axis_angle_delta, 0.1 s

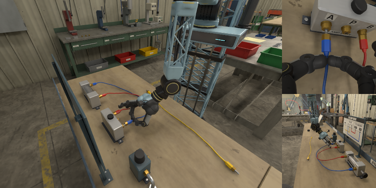R 740 -27 907, 50 -43 -75, -25 -90 35, 0, tips 0 -15 159, 30 94 177, 0 6 162, -30 94 177. Base. Camera 1070 328 1439, -60 -53 -60, -66 75 -1

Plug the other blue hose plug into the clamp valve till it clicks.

position: 0.4 -0.1 0.0; thumb: 0.0 1.5 -0.9; index: 0.0 0.0 0.0; middle: 0.0 -2.3 -1.7; ring: 0.0 -0.1 0.1
base: 0.0 0.0 0.0
